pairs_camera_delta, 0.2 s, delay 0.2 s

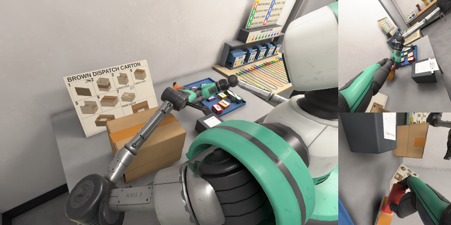R 155 -91 1015, -60 8 79, -69 45 -57, 16, tips 10 29 124, 23 59 126, 3 62 125, -10 43 56, -22 41 51. L 83 -9 735, 4 55 84, -44 76 -48, 30, tips 55 -104 74, 27 -144 97, 4 -153 102, -18 -145 97, -39 -123 85. Base. Camera 692, 7 -74 -66

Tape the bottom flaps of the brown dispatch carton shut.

R: position x=+7 y=+49 z=+29 rotation rx=-0.8 ry=-0.1 rz=-0.3 grip=-15 thumb thumb_x=+12 thumb_y=+34 thumb_z=-14 index index_x=-3 index_y=-16 index_z=-6 middle middle_x=+2 middle_y=-18 middle_z=-8 ring ring_x=+0 ring_y=+0 ring_z=+0 little little_x=+0 little_y=+0 little_z=+0 | L: position x=+0 y=+0 z=+0 rotation rx=-0.1 ry=+0.0 rz=-0.1 grip=-1 thumb thumb_x=+0 thumb_y=+0 thumb_z=+1 index index_x=+0 index_y=+0 index_z=+0 middle middle_x=+0 middle_y=+0 middle_z=+0 ring ring_x=+0 ring_y=+0 ring_z=+0 little little_x=+0 little_y=+0 little_z=+0 | base forward=+0 left=+0 turn_left=+0.0
